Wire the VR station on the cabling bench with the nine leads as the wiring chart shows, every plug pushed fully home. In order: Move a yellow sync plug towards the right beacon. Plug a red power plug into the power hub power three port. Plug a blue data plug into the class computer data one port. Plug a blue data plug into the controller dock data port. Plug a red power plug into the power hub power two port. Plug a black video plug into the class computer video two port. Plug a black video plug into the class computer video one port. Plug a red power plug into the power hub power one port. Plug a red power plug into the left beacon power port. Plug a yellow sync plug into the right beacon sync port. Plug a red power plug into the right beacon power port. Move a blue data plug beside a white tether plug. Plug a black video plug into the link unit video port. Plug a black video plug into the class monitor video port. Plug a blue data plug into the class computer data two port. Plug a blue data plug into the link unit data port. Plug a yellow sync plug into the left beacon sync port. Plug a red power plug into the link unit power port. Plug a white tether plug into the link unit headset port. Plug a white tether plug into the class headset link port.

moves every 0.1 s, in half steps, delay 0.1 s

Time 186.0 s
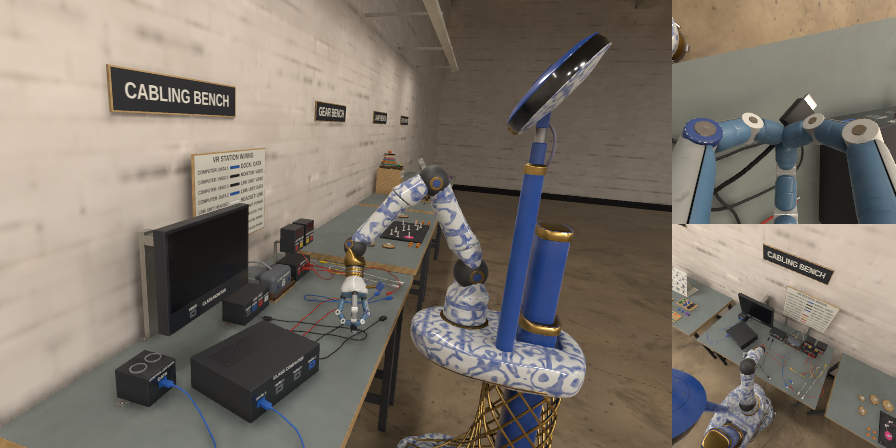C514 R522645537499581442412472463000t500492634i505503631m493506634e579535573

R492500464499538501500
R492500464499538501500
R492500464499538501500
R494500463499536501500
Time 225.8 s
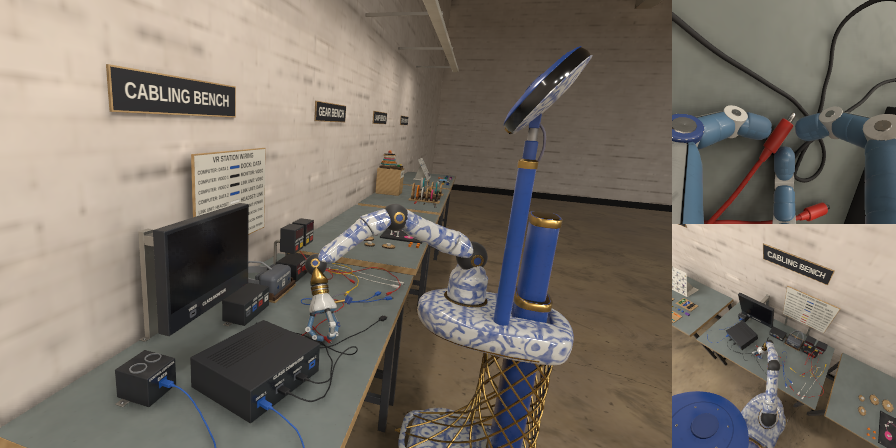C514 R504667555522584450437473427024t500480632i516510632m483511633e557574609

R498444504
R495426510
R486428526
R475450547
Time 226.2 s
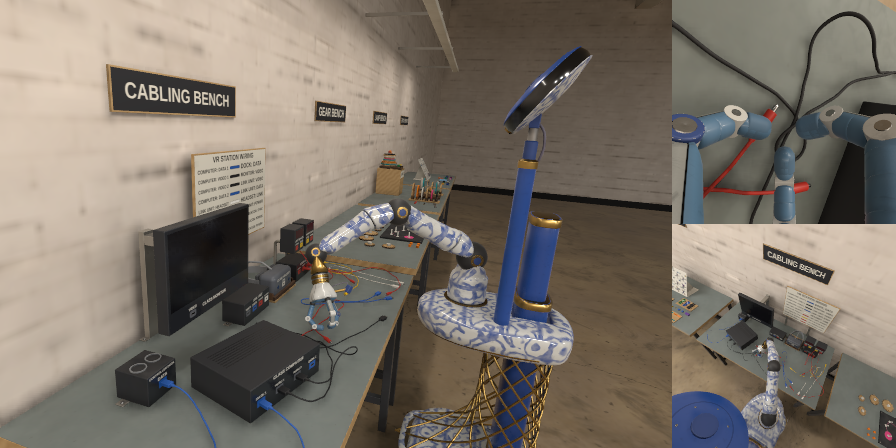C514 R503654556521584450437473427024t500480632i517509633m483511633e560567611

R472484552
R477522540
R486540520
R496536504
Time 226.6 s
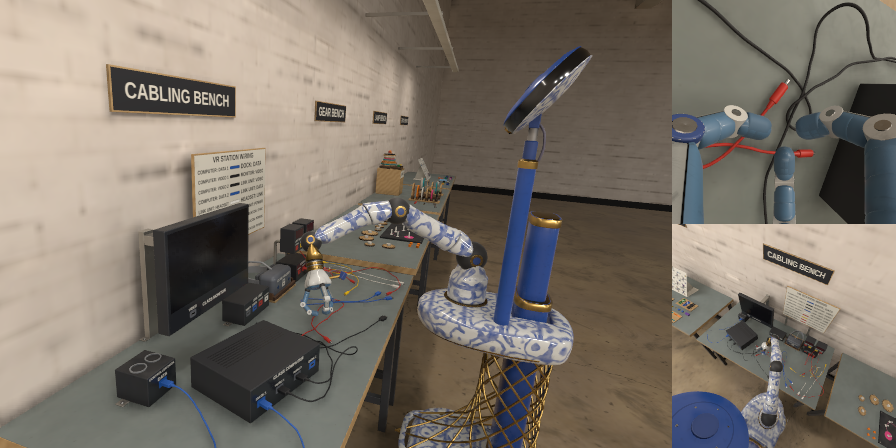C514 R498652565522584450437473427024t500480632i517509633m483511633e558571614

R502524496
hold
hold
hold
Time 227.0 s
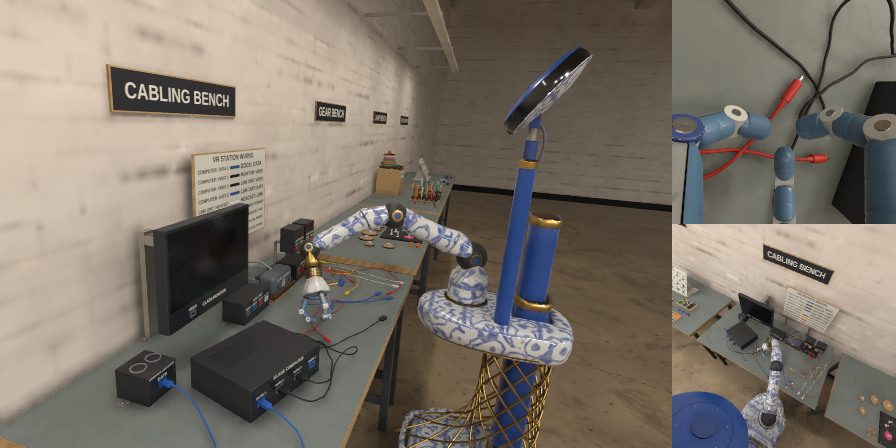C514 R497657565522584450437473427024t500480632i517509633m483511633e557574614

R505506493500494500500
R509514484500486500500
R511520477500480500500
R513522472500476500500
